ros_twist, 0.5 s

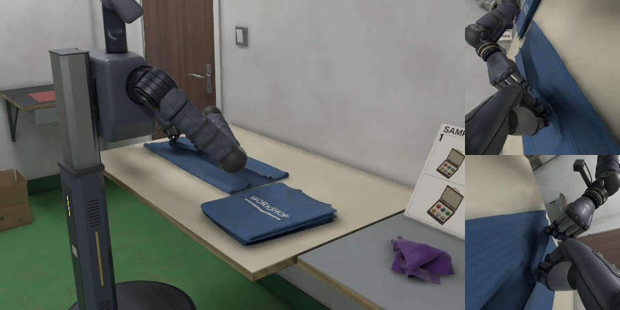R 408 95 847, 39 28 -88, -34 93 14, 0, tips 14 42 125, 20 52 126, 4 46 125, -13 47 122, -28 49 109. L 356 222 855, 38 4 -92, -9 100 0, 0, tips 14 -42 125, 21 -54 127, 5 -47 124, -12 -47 122, -28 -49 109. Base. Camera -634 -1620 1489, 55 77 -32, 81 -58 -2

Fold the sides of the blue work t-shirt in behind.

right_twist: {linear: {x: 0.039, y: 0.003, z: 0.055}, angular: {x: 0.00, y: 0.00, z: 0.00}}
right_gripper: {position: 0.000}
right_thumb: {thumb_x: 0.000, thumb_y: 0.000, thumb_z: 0.000}
right_index: {index_x: 0.000, index_y: 0.000, index_z: 0.000}
right_middle: {middle_x: 0.000, middle_y: 0.000, middle_z: 0.000}
right_ring: {ring_x: 0.000, ring_y: 0.000, ring_z: 0.000}
right_little: {little_x: 0.000, little_y: 0.000, little_z: 0.000}
left_twist: {linear: {x: 0.039, y: 0.003, z: 0.086}, angular: {x: -0.01, y: 0.01, z: -0.02}}
left_gripper: {position: 0.000}
left_thumb: {thumb_x: 0.000, thumb_y: 0.000, thumb_z: 0.000}
left_index: {index_x: 0.000, index_y: 0.000, index_z: 0.000}
left_middle: {middle_x: 0.000, middle_y: 0.000, middle_z: 0.000}
left_ring: {ring_x: 0.000, ring_y: 0.000, ring_z: 0.000}
left_little: {little_x: 0.000, little_y: 0.000, little_z: 0.000}
cmd_vel: {linear: {x: 0.000, y: 0.000}, angular: {z: 0.000}}
